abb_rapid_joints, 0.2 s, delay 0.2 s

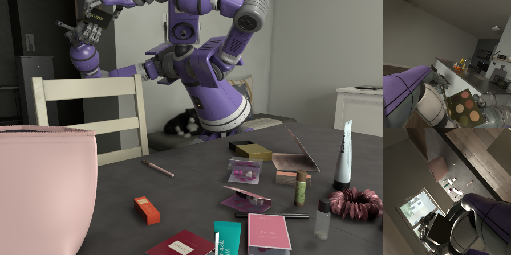R joints 103 37 -31 103 -58 53 -49, 524 -13 407, -12 79 60, 30 61 -74, 53, tips 15 12 124, 21 81 125, 4 81 125, -12 81 122. L joints 5 125 66 112 114 -28 71, 516 46 422, 10 -84 -54, -96 6 -26, 73, tips 16 -3 125, 21 -94 126, 4 -88 125, -12 -88 122. Torso joints 242. Camera 963 1039 268, -63 -74 -22, -76 65 0
T_ROB_R: MoveAbsJ [102.5,37.0,-31.0,103.2,-58.0,53.0,-49.2], vmax, fine, tool0;
T_ROB_R: g_MoveTo 53.3;
T_ROB_R: Set_thumb [14.6,12.3,124.3];
T_ROB_R: Set_index [20.6,80.6,125.5];
T_ROB_R: Set_middle [4.2,80.6,125.4];
T_ROB_R: Set_ring [-12.0,81.5,121.6];
T_ROB_L: MoveAbsJ [4.8,124.7,65.9,112.0,113.7,-28.2,70.7], vmax, fine, tool0;
T_ROB_L: g_MoveTo 72.7;
T_ROB_L: Set_thumb [15.9,-3.2,124.8];
T_ROB_L: Set_index [21.4,-93.6,125.5];
T_ROB_L: Set_middle [4.0,-88.2,125.2];
T_ROB_L: Set_ring [-12.4,-87.9,121.6];
Set_torso [242.2];

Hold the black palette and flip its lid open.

T_ROB_R: MoveAbsJ [102.6,37.0,-30.9,103.1,-57.9,53.1,-49.2], vmax, fine, tool0;
T_ROB_R: g_MoveTo 38.6;
T_ROB_R: Set_thumb [15.6,25.5,123.2];
T_ROB_R: Set_index [20.3,72.7,124.7];
T_ROB_R: Set_middle [4.3,76.7,125.3];
T_ROB_R: Set_ring [-11.9,79.0,121.3];
T_ROB_L: MoveAbsJ [4.1,123.8,65.7,112.3,113.6,-28.0,69.5], vmax, fine, tool0;
T_ROB_L: g_MoveTo 69.2;
T_ROB_L: Set_thumb [15.7,-4.6,124.9];
T_ROB_L: Set_index [21.2,-92.6,125.9];
T_ROB_L: Set_middle [4.1,-88.5,125.2];
T_ROB_L: Set_ring [-12.4,-88.3,121.6];
